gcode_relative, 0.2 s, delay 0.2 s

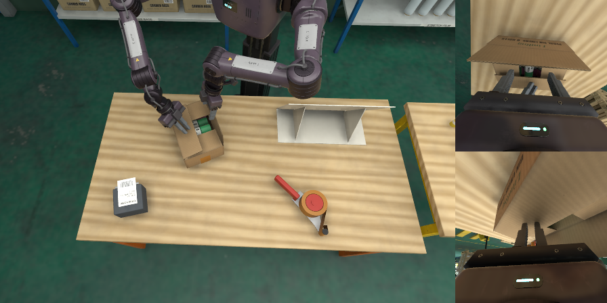R 512 -26 135, -2 58 -81, -100 -4 0, 14. L 412 33 211, 17 -13 -98, 60 80 0, 72. Base. Camera 881 438 1153, -34 -23 -91, -54 84 -1

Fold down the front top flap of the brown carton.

T1 G91 G1 X-1.0 Y0.7 Z-3.9 A0.0 B0.0 C0.0 S13.6
T2 G91 G1 X-13.4 Y9.4 Z-25.6 A-0.7 B-1.1 C0.0 S69.8
